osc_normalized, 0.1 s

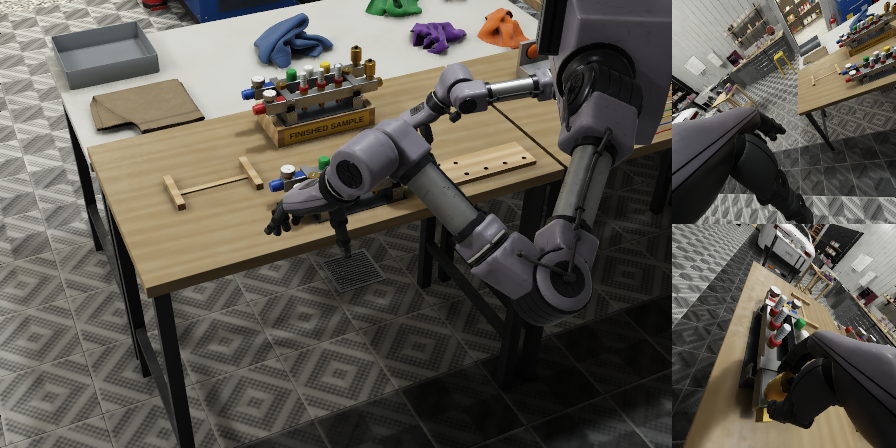R 340 -385 111, -1 -1 -100, 100 10 -1, 38, tips 15 20 124, 23 74 125, 5 74 125, -11 40 66, -27 37 59. L 480 400 458, 0 0 -100, -82 57 0, 96, tips 15 12 123, 26 -105 124, 5 -106 125, -16 -106 122, -40 -102 103. Base. Camera 334 1490 1335, 8 -79 -61, -99 -10 -1

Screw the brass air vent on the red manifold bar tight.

[-0.001, -0.003, -0.004, 0.000, 0.010, 0.304, 0.19, 0.000, 0.000, 0.000, 0.000, 0.000, 0.000, 0.000, 0.000, 0.000, 0.000, 0.000, 0.000, 0.000, 0.000, 0.000, 0.000, 0.000, 0.000, 0.000, 0.000, 0.000, -1.00, 0.000, 0.000, 0.000, 0.000, 0.000, 0.000, 0.000, 0.000, 0.000, 0.000, 0.000, 0.000, 0.000, 0.000, 0.000, 0.000, 0.000, 0.000]
